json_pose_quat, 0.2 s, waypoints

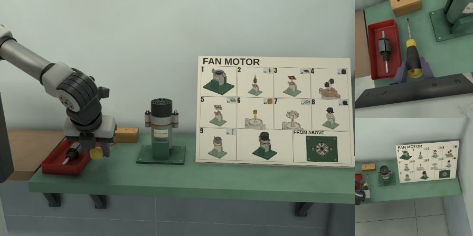R 587 -176 61, 53 -1 -85, -3 -100 -1, 32. Camera -285 -422 472, 94 5 -34, 6 -100 0
{"arm": {"position": [0.587, -0.176, 0.061], "rotation": [0.001, -0.961, 0.014, -0.276], "gripper": 0.032}}

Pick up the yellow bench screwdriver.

{"arm": {"position": [0.593, -0.177, 0.103], "rotation": [0.003, -0.988, 0.016, -0.153], "gripper": 0.001}}
